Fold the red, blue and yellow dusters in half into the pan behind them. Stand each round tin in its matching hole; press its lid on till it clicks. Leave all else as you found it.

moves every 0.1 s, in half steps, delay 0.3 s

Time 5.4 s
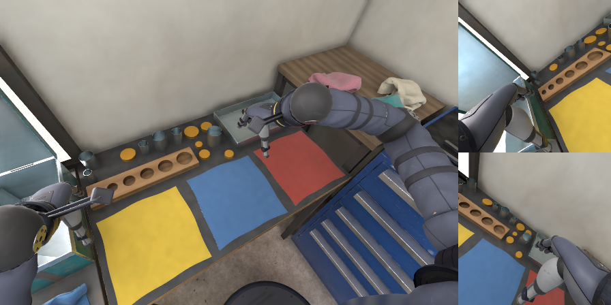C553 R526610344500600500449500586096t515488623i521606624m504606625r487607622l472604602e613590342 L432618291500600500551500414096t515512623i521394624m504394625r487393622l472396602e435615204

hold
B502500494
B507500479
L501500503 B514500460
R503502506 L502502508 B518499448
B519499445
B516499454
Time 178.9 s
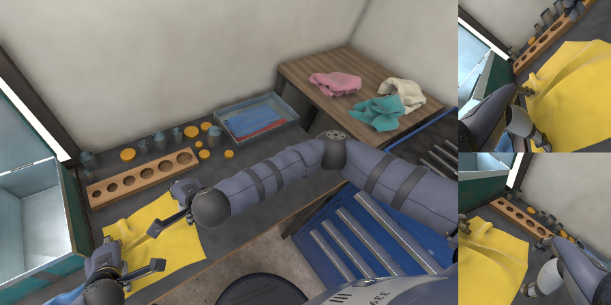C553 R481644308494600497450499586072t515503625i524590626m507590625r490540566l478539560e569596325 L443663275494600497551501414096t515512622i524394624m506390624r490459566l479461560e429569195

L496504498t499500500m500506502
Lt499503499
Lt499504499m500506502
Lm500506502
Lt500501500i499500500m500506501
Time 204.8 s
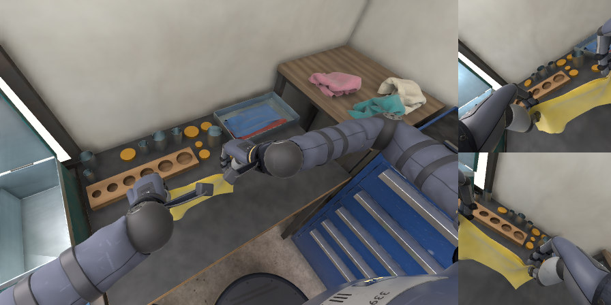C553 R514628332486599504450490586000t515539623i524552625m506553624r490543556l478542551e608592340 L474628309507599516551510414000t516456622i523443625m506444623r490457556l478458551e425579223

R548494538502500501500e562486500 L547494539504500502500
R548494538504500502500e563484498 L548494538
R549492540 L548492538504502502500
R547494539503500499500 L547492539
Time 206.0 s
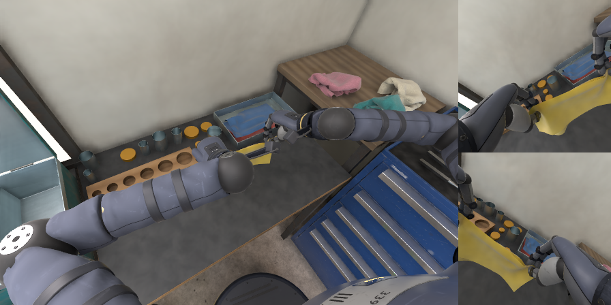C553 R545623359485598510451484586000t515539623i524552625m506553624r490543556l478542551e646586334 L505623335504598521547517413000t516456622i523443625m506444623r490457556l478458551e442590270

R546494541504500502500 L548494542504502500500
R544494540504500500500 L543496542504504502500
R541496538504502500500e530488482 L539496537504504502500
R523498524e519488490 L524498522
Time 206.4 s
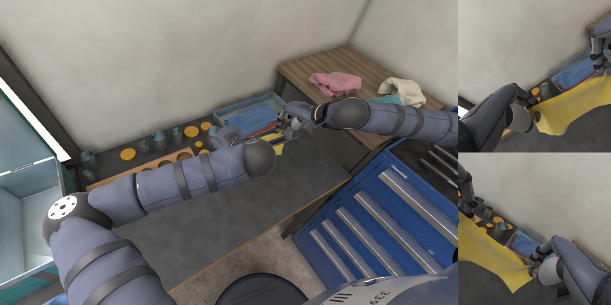C553 R556622368485598513451481585000t515539623i524552625m506553624r490543556l478542551e656583330 L516622345503597524546520413000t516456622i523443625m506444623r490457556l478458551e451591281

hold
R500500500t503517494
hold
Rm500493497
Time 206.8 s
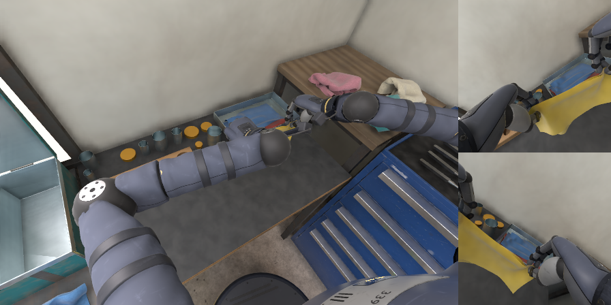C553 R561622374484598515452479585000t515539623i524552625m506553624r490543556l478542551e660581327 L522622350503597525544521413000t516456622i523443625m506444623r490457556l478458551e456591285

Ri497489496
hold
Rt502517493m499492496
Rt502518493
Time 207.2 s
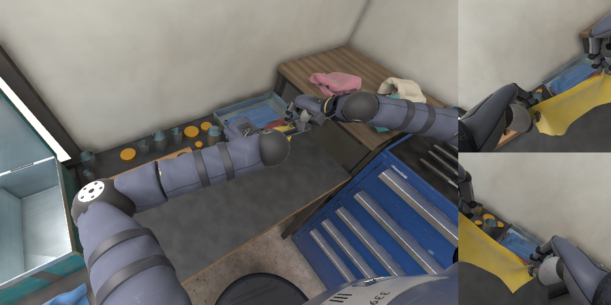C553 R561622374485598515452479585000t515539624i524552626m506553624r490543556l478542551e660581327 L521622350503597525544522413000t516456622i523443625m506444623r490457556l478458551e456591285

Ri497489496
hold
hold
Ri497488495
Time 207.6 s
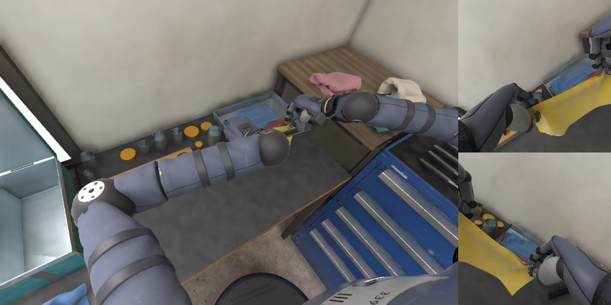C553 R561622374485598515452479585000t514539624i524552626m506553624r490543556l478542551e660581327 L521622350503597525544522413000t516456622i523443625m506444623r490457556l478458551e456591285

R508500507 L505498507502500501500
R521498523502500501500 L521498525504500502500
R532498541504500500500 L531498540504502502500
R534498546506500501500 L534500546505502503500e533492527
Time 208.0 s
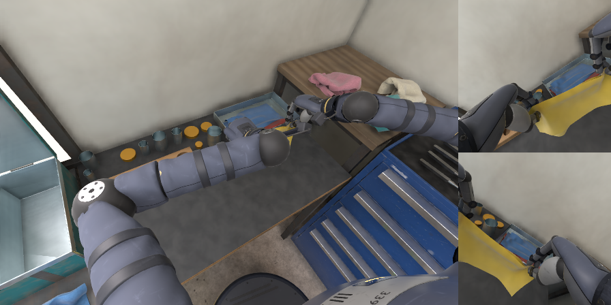C553 R562622374485598515452479585000t514539624i524551626m506553624r490543556l478542551e660581327 L522622350503597526544522413000t516456622i523443625m506444623r490457556l478458551e457591286

R529498550507500504500 L529500550508502502500
R525498555508500502500 L525500555508502502500
R522498560510500503500 L520500559510502503500
R519498565510500503500 L517500564511502504500
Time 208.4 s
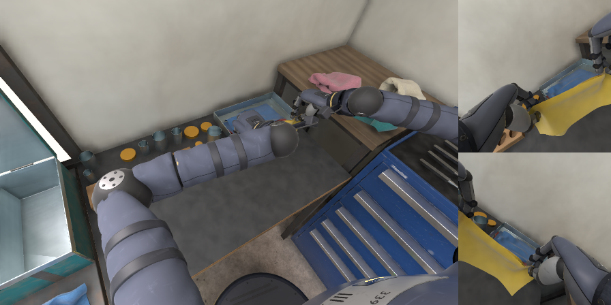C553 R568621384483597519452475584000t514539624i524551626m506553624r490543556l478542551e664581325 L528622360501596529542526413000t516456622i523443625m506444623r490457556l478458551e464590291

R515500568511500504500 L514500567511500504500
R507498566511500506500 L506500567511500504500e530492516
R501500564511502506500 L501502564511502504500e525490513
R494498561511502504500 L492502560511502504500
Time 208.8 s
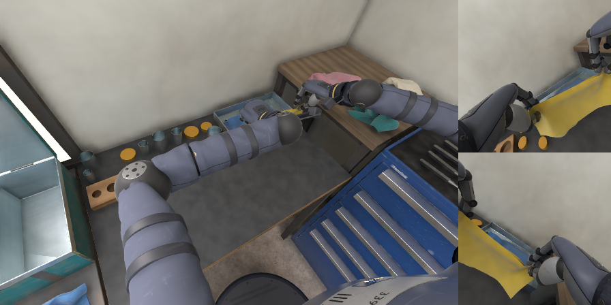C553 R572621398481595526453468582000t514539624i524551626m506553624r490543556l478542551e663582325 L532622374499593536541533415000t516456622i523443625m506444623r490457556l478458551e472590296

R485500556511500504500 L485502556511500504500
R478500552511500506500e465504522 L477502554511500504500
R475502550509500505500 L472502551510500503500
R470500550509500505500 L468504551510500503500
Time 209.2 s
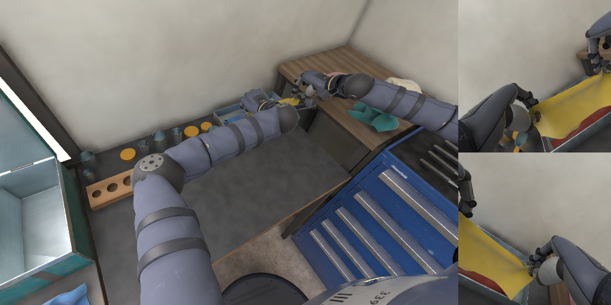C553 R571621412478592533454461580000t514539624i524551626m506553624r490543556l478542551e658584328 L531622388496590543539541417000t516456622i523443625m506444623r490457556l478458551e477589298

R468502551509502505500 L467504552510498503500
R468504553509502505500 L466506554510498503500e513498505
R467506555509500505500 L467506552510498503500e517496507
R468506553509500505500 L467506552510498503500e519500503
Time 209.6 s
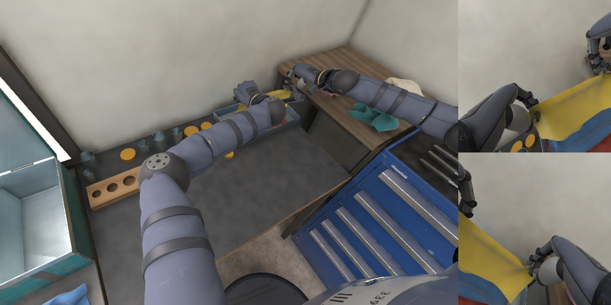C553 R564621425474589539456454577000t514539624i524551626m506553624r490543556l478542551e648585333 L524622401493587549538548421000t516456622i523443625m506444623r490457556l478458551e480589299

R470508550509500505500 L468508551510500503500e524502506
R472514546507500504500 L470514545508500502500
R477522542507502504500 L473522540506498501500
R481528535 L478530536506498501500
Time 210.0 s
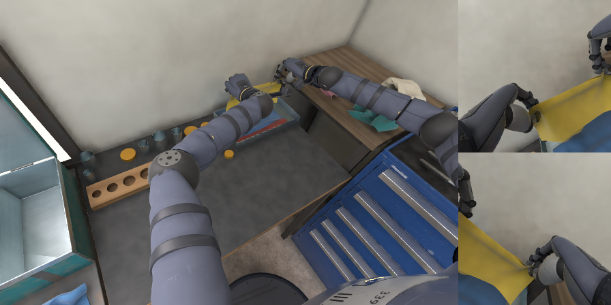C553 R558623435471586543458448574000t514539624i524551626m506553624r490543556l478542551e636587338 L518624412491584554537553424000t516456621i523443625m506444623r490457556l478458551e484589301

R486530526504500502500 L483530527
R490518518 L490522515
R495510509 L494512506502500501500
R498502504503502499500
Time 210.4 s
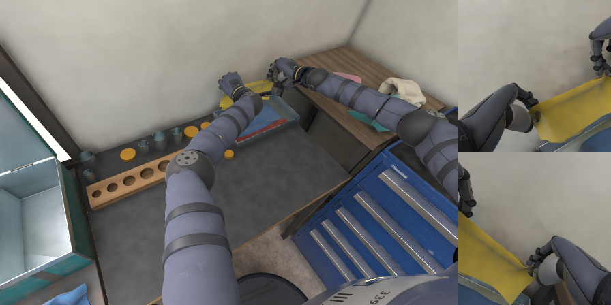C553 R553628443470583546459445573000t514539624i524551626m506553624r490543556l478542551e624588340 L513629420489581557537556426000t516456621i523443625m506444623r490457556l478458551e492591302

L498500499
hold
hold
hold
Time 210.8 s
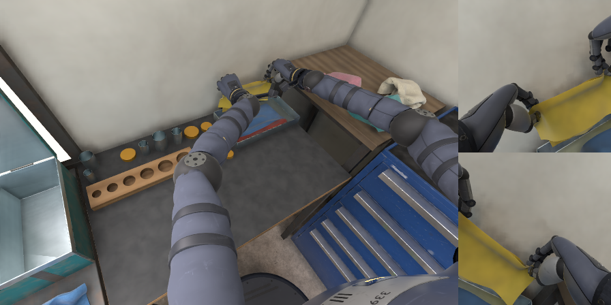C553 R552629444470583547460444572000t514539624i524551626m506553624r490543556l478542551e622589340 L512631420489581558537557427000t516456621i523443625m506444623r490457556l478458551e494592302

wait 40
R502500496 L501500498
R503502495498500499500 L503502495
R504506493496500498500 L507506488496500498500
R506506489496498498500 L510510482495500497500
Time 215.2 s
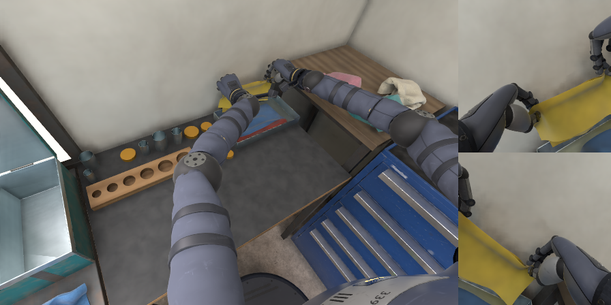C553 R552629444470583547460444572000t514539624i524551626m506553624r490543556l478542551e622590340 L512631420489581558537557427000t516456621i523443625m506444623r490457556l478458551e494592302

R508510486495498497500 L511512481495500497500
R509514484495500497500 L511516481495502497500
R509518484495500497500 L510518482
R509520484496500498500 L509522484496500498500
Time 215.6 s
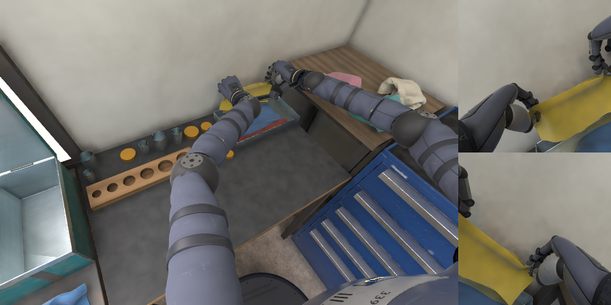C553 R554631442471584545458446573000t514539624i524551626m506553624r490543556l478542551e625589340 L514633418490583556538555425000t516456621i523443625m506444623r490457556l478458551e491593301

R509520484496500498500 L507526488494500499500
R510524485496500498500 L507526488e498504499
R509524484496500498500 L507526488496502498500
R509526484496500498500 L506526489496502498500
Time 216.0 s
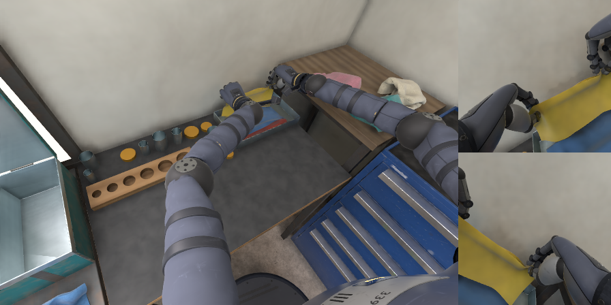C553 R556636438473587542457450576000t514539624i524551626m506553624r490543556l478542551e628591338 L516638414492585552538551423000t516456621i523443625m506444623r490457556l478458551e490595300

R509524484496500498500 L506524489496500498500
R511522483 L507522488
R511520481498500499500 L508520486498500499500
R512520479 L509520484
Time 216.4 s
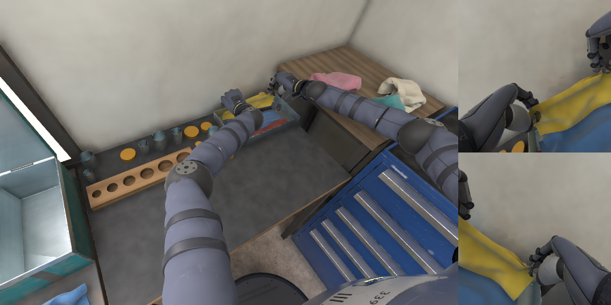C553 R557641435474588540457452577000t514539624i524551626m506553624r490543556l478542551e631594337 L517643412493586550538549422000t516456621i523443625m506444623r490457556l478458551e490597299

R512520479 L509518484
R512518479498500499500 L507518483498500499500
R513516480 L509516484
R513516480 L509514484
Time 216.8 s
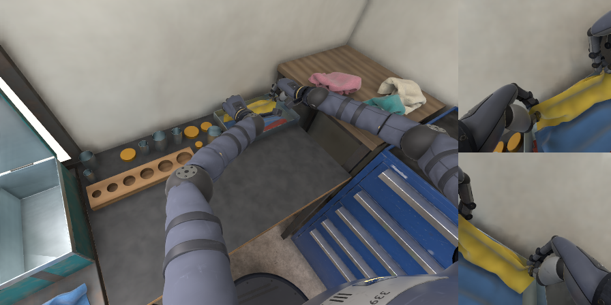C553 R560645431475589539457454577000t514539624i524551626m506553624r490543556l478542551e635599334 L519647409493587549538548421000t516456621i523443625m506444623r490457556l478458551e489600298

R513516477 L509512484
R514516478498500499500 L509510484498500499500
R514514478e521500491 L509508484
R513512477498498499500e521500491 L510508482497500501500
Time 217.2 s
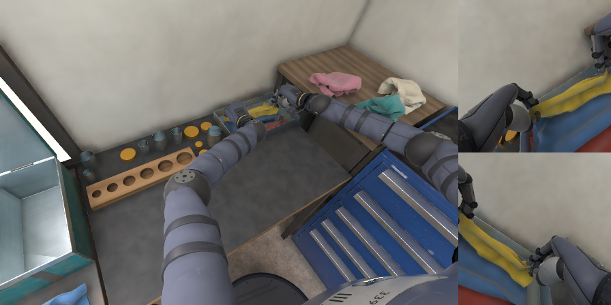C553 R563649426475589538456454578000t514539624i524551626m506553624r490543556l478542551e640602332 L521651405494587549538547421000t516456621i523443625m506444623r490457556l478458551e488602297

R513510477e522502489 L507506483
R511510481498500499500e517506489 L508504486498502499500
R509506487 L503502490
R506504494 L501502494
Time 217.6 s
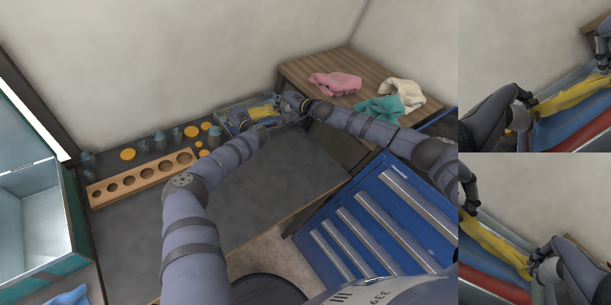C553 R566652422475590537456455578000t514539624i524551626m506553624r490543556l478542551e644603329 L523653401494588548538546420000t516456621i523443625m506444623r490457556l478458551e487603296

R502502496
L500500500
hold
hold
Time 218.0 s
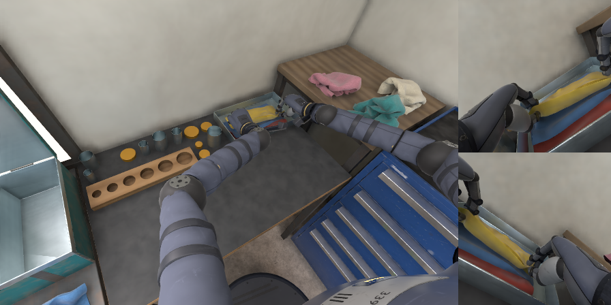C553 R567653419476590537456456578000t514539624i524551626m506553624r490543556l478542551e646603328 L524653400494588547538546419000t516456621i524443625m506444623r490457556l478458551e486604296

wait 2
Ri497490496 L499500497m499506498
R500500500501500498500t502512495i498495497m500497498r500499502l500499501 L500500496t500496498i499504498m499502499r500501502l501501501
Rt501499499i500509501m501506500r500499504l501497503 L500500496t499508501i500496500m500495501r500501504l501501503
R500498500501500498500t501490500i499509499m501512501r500498508l501498505 L500500496t499516503i500491501m501490502r500502508l501503506
Rt500488501i500513499m500512501 L500500496t499517503i500490501m501489502l501502507
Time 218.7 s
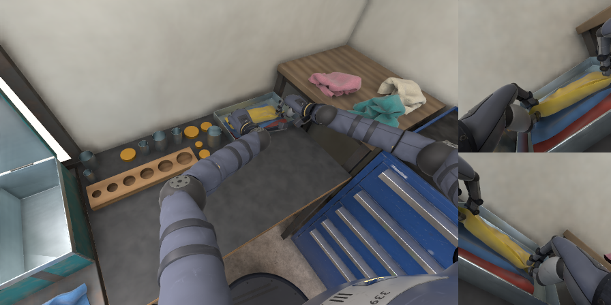C553 R567653419476590537456456578000t514539624i524552626m506553624r490542557l478542552e646603328 L524654399494588547538546419000t516456622i523443624m506444624r490458557l478459552e486604296

R500496500501500498500i500509499m500508501l500500503 L502500496m500493501
R500498500t500496501r500500502 L502500496t500505500m500498500r500500502l500500502
R499498502501500498500r500500502l500500502 L500500496t500501500r500500502l500500501
R502500501502500496500 L497500494
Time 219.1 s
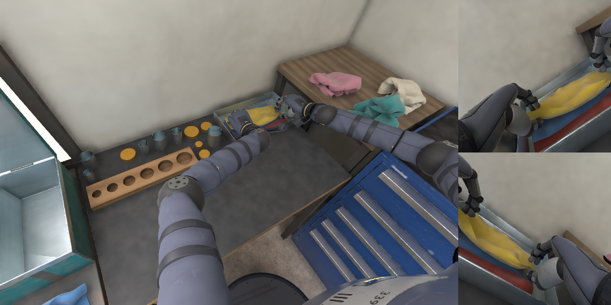C553 R567653419477590537455456578021t515529624i524564625m506565625r490540564l478540556e646603328 L524654399494588547538546419024t515472624i523434625m507433625r490460564l479461559e485604295

R505500503503500495500i500500501m500499500l500500502 L492500493
R514498508506500489500l501500501 L488498489499500502500
R519496511508500486500 L483494486496500503500e479490497
R522494510508500486500l501499501 L481492485e474488497
